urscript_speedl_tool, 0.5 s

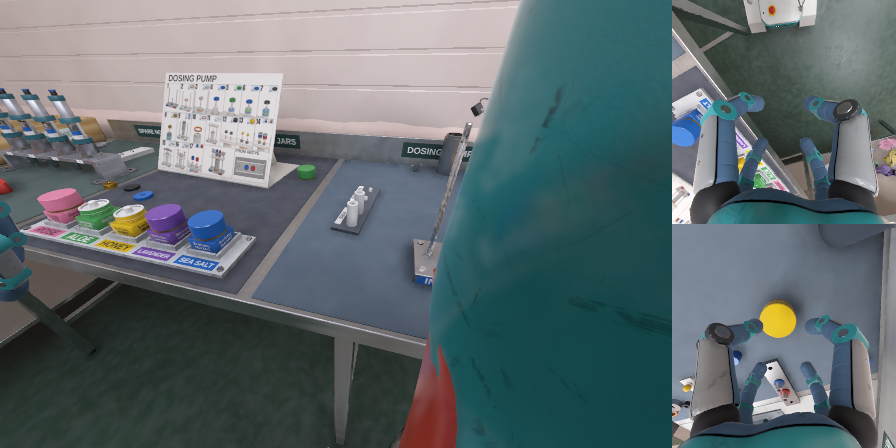R 415 186 559, 0 100 1, 99 0 16, 63, tips 0 -38 123, 38 0 123, 0 38 124, -39 0 123. L -288 136 109, 0 100 0, 11 0 -99, 61, tips 0 37 123, 37 0 123, 0 -37 123, -37 0 123. Base. Head -57 34. Camera 273, 0 57 82, 100 0 0

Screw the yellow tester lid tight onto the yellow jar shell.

speedl(in_tool([0.001, -0.017, 0.035, 0.00, 0.00, 0.00]), a=5) # right
rq_move(127) # right
set_thumb([0.000, 0.000, 0.000]) # right
set_index([0.000, 0.000, 0.000]) # right
set_middle([0.000, 0.000, 0.000]) # right
set_ring([0.000, 0.000, 0.000]) # right
speedl(in_tool([0.000, 0.000, 0.000, 0.00, 0.00, 0.00]), a=5) # left
rq_move(132) # left
set_thumb([0.000, 0.000, 0.000]) # left
set_index([0.000, 0.000, 0.000]) # left
set_middle([0.000, 0.000, 0.000]) # left
set_ring([0.000, 0.000, 0.000]) # left
set_base([0.000, 0.000, 0.000])
set_head([0.00, 0.00])
